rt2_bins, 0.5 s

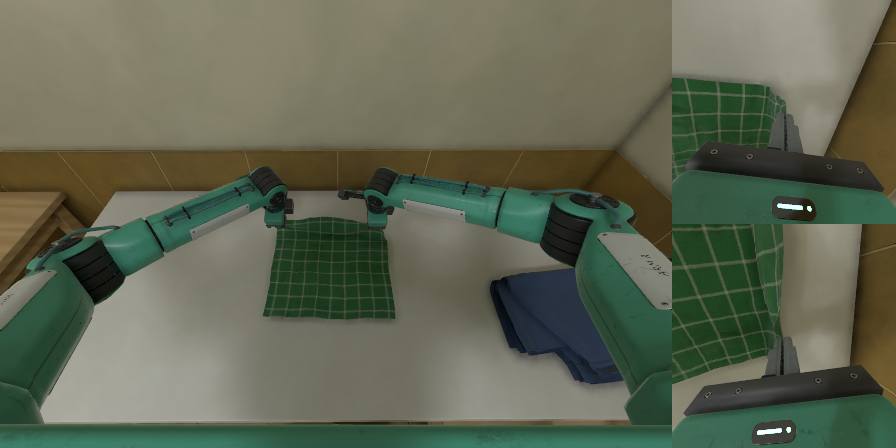R 723 -107 888, 34 0 -94, 94 0 34, 2. L 726 161 890, 35 0 -94, 94 -1 35, 1. Base. Head 0 49. Camera 136 0 1545, 66 0 -75, 0 -100 0

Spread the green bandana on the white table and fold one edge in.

0 93 128 135 128 119 128 249 95 128 134 128 118 126 248 128 128 128 128 128
